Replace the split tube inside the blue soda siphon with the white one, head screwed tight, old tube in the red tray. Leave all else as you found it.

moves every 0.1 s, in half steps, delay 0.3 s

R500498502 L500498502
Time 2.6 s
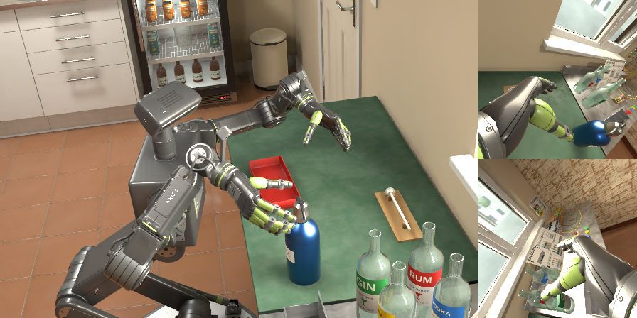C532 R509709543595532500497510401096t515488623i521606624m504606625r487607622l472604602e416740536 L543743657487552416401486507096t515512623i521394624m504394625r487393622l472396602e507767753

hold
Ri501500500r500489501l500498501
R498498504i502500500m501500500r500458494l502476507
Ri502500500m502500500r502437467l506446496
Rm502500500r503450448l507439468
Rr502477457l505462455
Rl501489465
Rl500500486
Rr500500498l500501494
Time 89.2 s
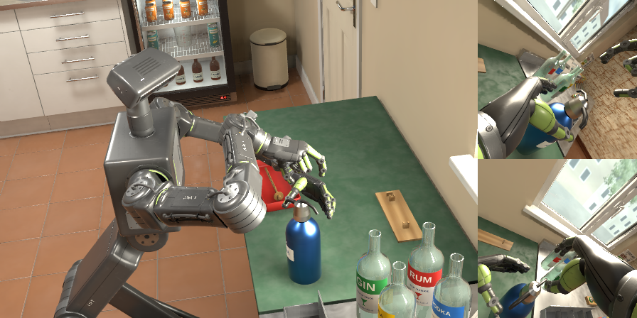C532 R523731600537593495592463485066t515506624i524587625m506587625r490540566l478539559e482701530 L525764613472514405404499528096t515512623i521394624m504393625r487393621l472396602e474771728

L507492532
L504494518
hold
hold
hold
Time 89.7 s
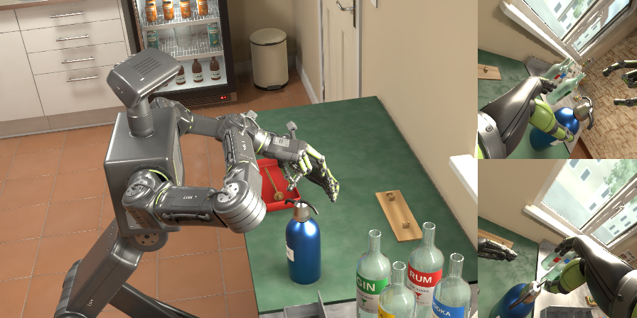C532 R523731601537593495592463485066t515506624i524587625m506587625r490540566l478539559e482701530 L529761626472514405404499528096t515512623i521394624m504393625r487393621l472396602e469770734

L498498500
hold
hold
hold
hold
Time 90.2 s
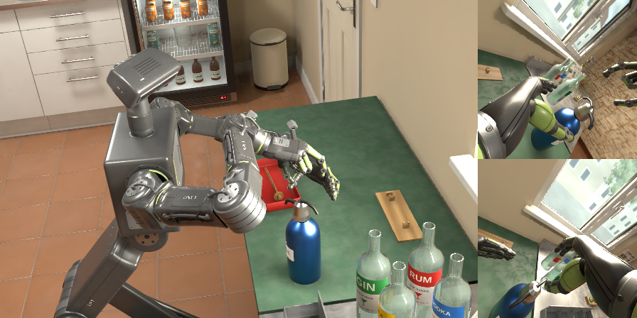C532 R523731600537593495592463485066t515506624i524587625m506587625r490540566l478539559e482701530 L529761627472514405404499528096t515512623i521394624m504393625r487393621l472396602e469770735

hold
hold
hold
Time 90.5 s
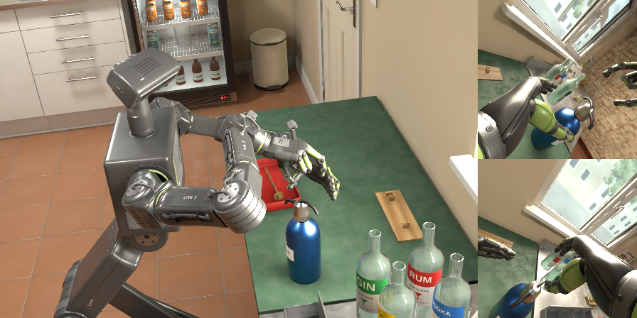C532 R523731600537593495592463485066t515506624i524587625m506587625r490540566l478539559e482701530 L529761627472514405404499528096t515512623i521394624m504393625r487393621l472396602e469770735

hold
hold
hold
hold
hold
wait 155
done
